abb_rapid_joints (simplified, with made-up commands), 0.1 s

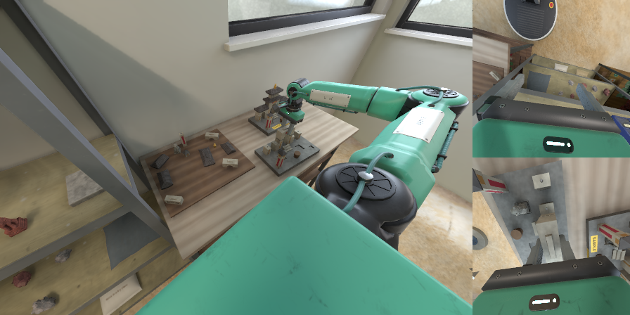R joints 74 95 -85 97 -90 79 -80, 423 -659 978, 0 0 -100, 99 -14 0, 33. L joints 128 70 -91 139 125 -102 73, 316 278 1222, 0 0 -100, 0 100 0, 110. Torso joints 689. Base. Head -41 48. Camera 113 -53 1478, 50 -44 -75, -66 -75 0
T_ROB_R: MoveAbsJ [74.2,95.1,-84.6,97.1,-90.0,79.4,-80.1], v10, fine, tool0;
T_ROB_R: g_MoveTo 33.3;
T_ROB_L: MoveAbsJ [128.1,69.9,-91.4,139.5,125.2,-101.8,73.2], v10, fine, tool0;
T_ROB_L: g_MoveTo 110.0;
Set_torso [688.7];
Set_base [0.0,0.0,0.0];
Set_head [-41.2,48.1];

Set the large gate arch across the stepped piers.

T_ROB_R: MoveAbsJ [73.8,94.9,-84.8,97.0,-90.1,78.8,-80.1], v30, fine, tool0;
T_ROB_R: g_MoveTo 0.3;
